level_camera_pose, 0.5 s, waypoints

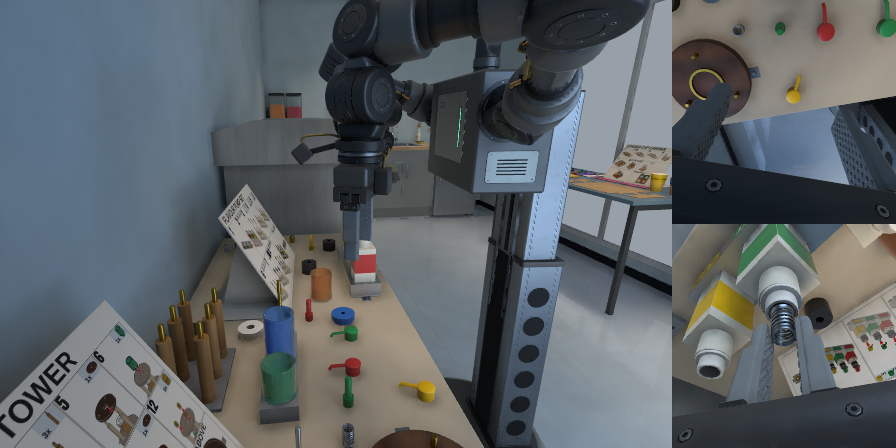R 63 273 1046, -23 97 11, -42 0 -91, 18. L 33 185 518, 0 100 0, 29 0 96, 78. Base. Camera 486, 0 29 96, 100 1 0
R516568511477597511458500409018 L508546379500600500529500596078 B500500500

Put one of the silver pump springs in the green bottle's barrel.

R516569512477597511458500409013
